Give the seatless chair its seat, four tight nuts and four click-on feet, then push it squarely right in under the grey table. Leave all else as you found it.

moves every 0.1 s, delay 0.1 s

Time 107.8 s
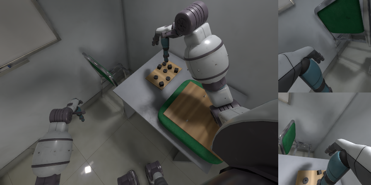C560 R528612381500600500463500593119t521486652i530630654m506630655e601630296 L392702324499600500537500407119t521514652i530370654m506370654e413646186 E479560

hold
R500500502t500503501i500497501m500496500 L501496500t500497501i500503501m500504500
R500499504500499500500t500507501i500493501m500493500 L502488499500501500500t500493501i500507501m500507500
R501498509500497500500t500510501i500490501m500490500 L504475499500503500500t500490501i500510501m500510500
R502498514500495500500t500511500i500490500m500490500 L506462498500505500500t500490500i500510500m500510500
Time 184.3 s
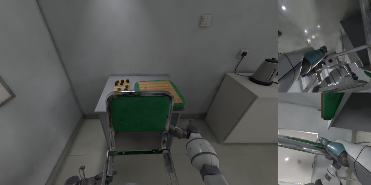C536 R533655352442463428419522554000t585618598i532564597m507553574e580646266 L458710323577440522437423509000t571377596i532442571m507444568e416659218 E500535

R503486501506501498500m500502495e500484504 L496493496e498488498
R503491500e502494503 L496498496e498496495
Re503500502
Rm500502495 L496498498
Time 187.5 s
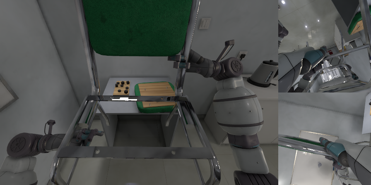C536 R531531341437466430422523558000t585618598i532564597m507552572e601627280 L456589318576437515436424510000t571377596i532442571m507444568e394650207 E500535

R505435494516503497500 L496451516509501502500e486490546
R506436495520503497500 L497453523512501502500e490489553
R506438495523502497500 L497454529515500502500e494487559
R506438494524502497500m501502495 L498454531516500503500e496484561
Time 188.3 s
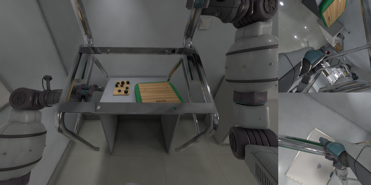C536 R532491337437496423423497563000t585618598i532563597m507552572e599598306 L457553339576436489435426481000t571377596i532442571m507444568e393643249 E500535

R509479497525503498500 L500482541518499503500
R509487498525503498500 L500487542518498503500
R509491499525503498500 L499489543518498502500
R509493499525503498500 L500488542519498502500
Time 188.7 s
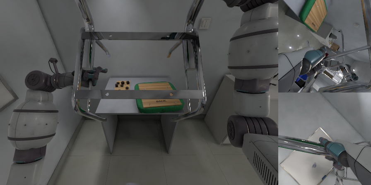C536 R533488337437517424423480560000t585618598i532563597m507552571e597589312 L458547356576441473436434461000t571377596i532443571m507444568e399635269 E500535

R510496498525503498500i500498494 L500488541519498503500e513474541
R511500497525504499500 L500489538519498503500
R511507493525504499500 L501493534519498503500
R512513489525503499500i500498493m500502495 L502497529519498503500
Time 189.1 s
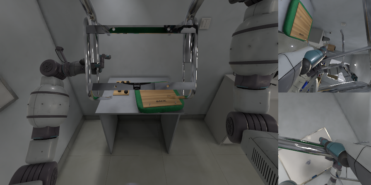C536 R535491338436535431423466554000t585617598i532562597m507552571e596586313 L460543370576450459435446447000t571377596i532443571m507444569e407626285 E500535

R512519486524503499500 L501500525519498503500
R512522485524503499500 L501502522519498503500
R513524486524503500500 L501502521519497502500
R513525488524503500500i500499493e514519484 L501501521519497502500
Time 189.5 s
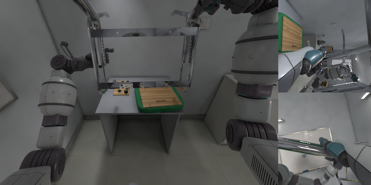C536 R537505335436555446423450541000t585617598i532561597m507552570e596593310 L463545382576465446436464432000t571377596i532443571m507444569e412619295 E500535

R513526489523503500500e523519478 L501499520519498502500
R514527490523502500500e519519479 L501498519519498503500
R515529491523502500500 L501498517519498503500
R514532492523502500500e516525474 L500499515520498502500
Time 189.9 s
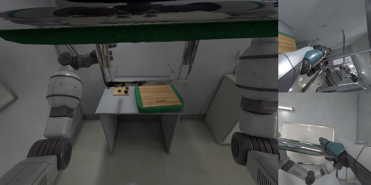C536 R540521333435567464424440525000t585617598i532560597m507551570e601602302 L466546389577480439436484425000t571377596i532443571m507444569e417612302 E500535

R513536491523502500500e523527466 L500502513520497502500
R515541490523502500500e517531464 L502505510519497502500
R517544490523502500500e504538465 L503508507519498502500
R517546491522502501500e510536458 L502508505520498502500
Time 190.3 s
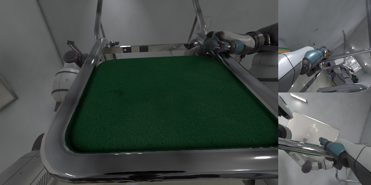C536 R544542332435574484424435507000t585617598i532560597m507551570e606615290 L469550393577498436437505423000t571377596i532443570m507444569e421607307 E500535

R516547493522502501500e517532451 L501508504520497502500e494494503
R516548494522502500500i500499492 L501507502519497502500e488495500
R516547495522502500500 L501507500519498501500e490496500
R515547496522502501500e492533456 L501507499520498501500
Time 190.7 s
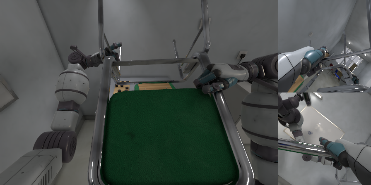C536 R548565332435576505424435489000t585617598i532560597m507551570e608629273 L473557393578516439437526427000t571377596i532443571m507444569e421607307 E500535

R516548497522502501500e506526448 L501507497520498501500
R518549496522502501500e506524447 L502507493519498501500
R519550492521502501500 L503509486519498501500e494512491
R518551489521502501500 L503509480519498501500e484515485
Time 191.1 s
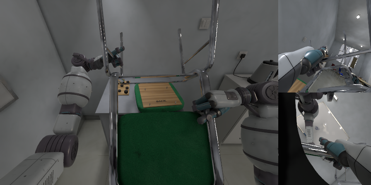C536 R552588334434570526425440471000t585617598i532560596m507551570e607640255 L478564390578532445437546437000t571377596i532443571m507444569e423610305 E500535

R517551487522502501500 L502511474519498501500e483519480
R518552485522502501500e483522445 L502513470519498501500
R519552486521502501500e498513441 L504514468519498500500
R520551486521501501500e498510444 L506514466519498500500
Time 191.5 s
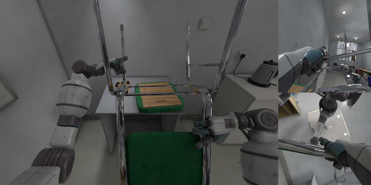C536 R557612332434560545425451456000t585617598i532560596m507551570e600650235 L483573379578546457437561452000t571377596i532443570m507444569e420620297 E500535

R519549486520501501500e488511452 L505515465518499500500
R517547484518501502500 L503517463516499500500
R515545480515501502500 L500519461513499500500
R514543476513501501500 L500520460511499500500
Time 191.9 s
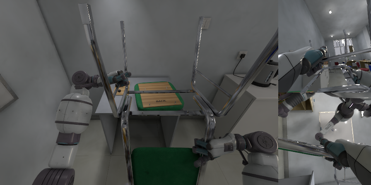C536 R562634328434547559425463445000t585618598i532560596m507551570e596655216 L488584364578555471438571469000t571377596i532443570m507444569e421633284 E500535

R513540473512501501500e498499455 L500520461510499500500
R512535474510500502500e505496458 L499518464508499500500
R511525480508500502500e503497471 L497511472505500500500
R509515486506500502500e497499483 L495504483503500501500
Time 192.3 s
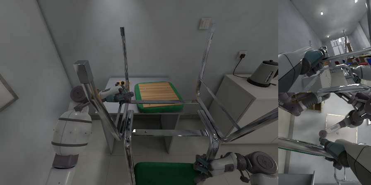C536 R565650320434538565425471441000t585618598i532560596m507551570e594655200 L491596349578559479438575479000t571377596i532443570m507444569e422645267 E500535

R506505492 L493497494
R505500494 L492493499
L492491501499499500500
hold
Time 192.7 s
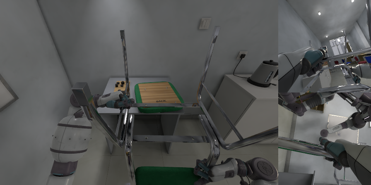C536 R566654318435536567424473440000t585618598i532560596m507551570e593655196 L492599345578560481437576481000t571377596i532443570m507444569e422648262 E500535

hold
R504497497501499503500 L492489502498499501500
R503497497500498503500 L492488502497498502500
R502498498498496504500 L492487503496497503500
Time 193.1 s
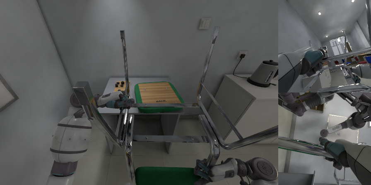C536 R566654319435536566424473440000t585618598i532560596m507551570e593655196 L491599345578560480437575480000t571377596i532443570m507444569e422648262 E500535

R501498498497496506500 L492486503495496503500
R501498498498496506500 L492487503495496503500
R502498498499497504500 L492487502497496503500
R504496497500498503500
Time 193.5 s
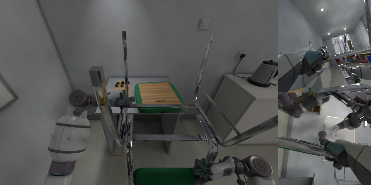C536 R564655319431537562428467439000t585618598i532560596m507551570e594655199 L491598346576562480435572475000t571377596i532443570m507444569e420647262 E500535

L492489501
R505496496 L492490501499499500500
hold
hold
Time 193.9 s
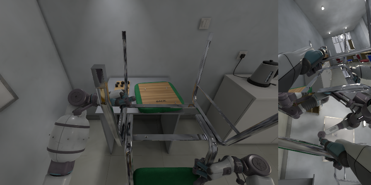C536 R564655319430537561429466438000t585618598i532560596m507551570e594655200 L491598346576563481435571473000t571377596i532443571m507444569e419647262 E500535

B505499500
B515498500
B526497500
B537496500
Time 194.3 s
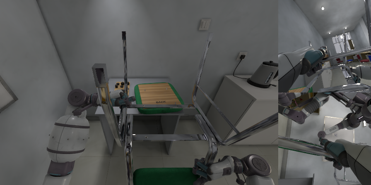C536 R564655320430536561429466438000t585618598i532560596m507551570e594655200 L491597346576563481435571474000t571377596i532443570m507444569e419647262 E500535

B546495499
B554494499
L493490503 B560494499
B566493500
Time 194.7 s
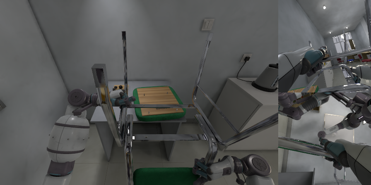C536 R564655319430537561429466438000t585618598i532560596m507551570e594655197 L491598346576563481435571473000t571377596i532443570m507444569e419647259 E500535

B569492500
B570492500
B570493499
B568493499
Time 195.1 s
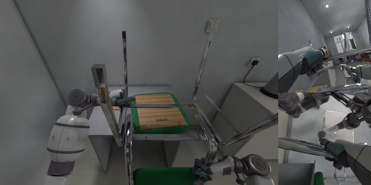C536 R564655319430537561429466439000t585618598i532560596m507551570e593655196 L491598346576563481435571473000t571377596i532443570m507444569e419647258 E500535

B564493499
B558493500
B552494500
B543495500
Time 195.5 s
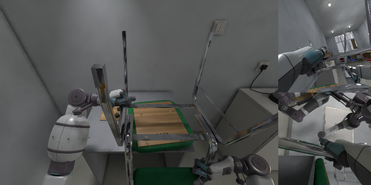C536 R564655319429537561429466438000t585618598i532560596m507551570e594655196 L491598346576563480434571473000t571377596i532443571m507444569e419647259 E500535

B534496500
B524498500
B513499500
hold
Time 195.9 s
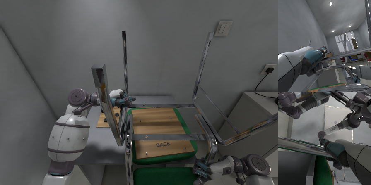C536 R564655319429537561429465438000t585618598i532560596m507551570e594655199 L491598346575563480434571473000t571377596i532443571m507444569e419647262 E500535

hold
hold
hold
hold
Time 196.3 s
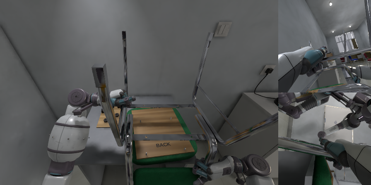C536 R564655320430537561429466438000t585618598i532560596m507551570e594655200 L491598346576563481435571474000t571377596i532443570m507444569e419647263 E500535

hold
hold
hold
hold
